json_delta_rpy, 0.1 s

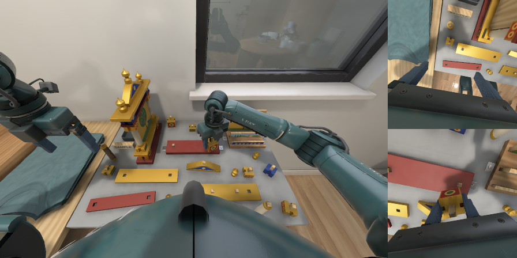R 454 -73 75, 0 -1 -100, 43 -90 1, 43. L 319 329 231, 0 0 -100, 0 -100 0, 110. Base. Head 0 46. Camera 110 0 517, 70 0 -72, 0 -100 0

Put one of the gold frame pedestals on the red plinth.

{"right": {"position": {"x": 2.6, "y": 12.3, "z": 1.5}, "rotation": {"roll": 0.0, "pitch": 0.1, "yaw": -4.2}, "grip": 0.31}}
